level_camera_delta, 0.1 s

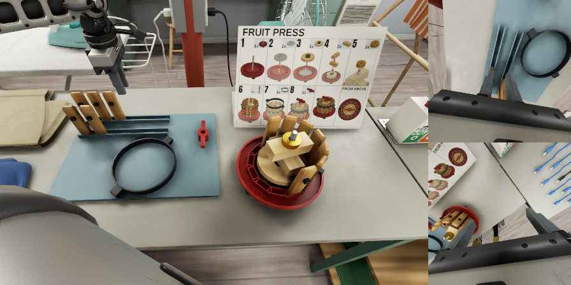R 472 220 276, 0 100 0, 90 0 -43, 110. L -255 356 481, 0 100 0, 7 -1 -100, 24. Base. Head 26 52. Camera 522, 0 78 62, 100 0 0

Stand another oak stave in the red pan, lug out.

L455503512500503501500 B500500500
